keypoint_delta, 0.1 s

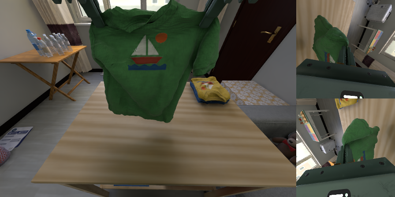R 132 12 289, -1 77 64, 1 64 -77, 3. L -114 12 291, 0 77 64, -1 -64 77, 4. Base. Head 0 41. Camera 420, 0 66 75, 100 0 0

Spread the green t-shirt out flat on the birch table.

R498478506500488511500485520 L494479506499486512498483521 B500500500
